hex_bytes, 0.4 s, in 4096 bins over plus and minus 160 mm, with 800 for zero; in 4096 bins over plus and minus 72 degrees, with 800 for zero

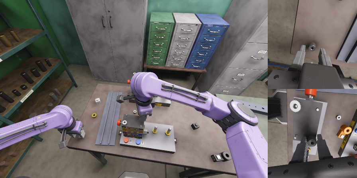R 37 470 256, 1 100 0, -20 0 98, 26. L -303 625 223, 0 100 0, 100 0 -3, 37. Base. Camera 671, 0 74 67, 100 0 0

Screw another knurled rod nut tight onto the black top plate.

7FF8028018038027DBFFC8008008008008008009B1800800800
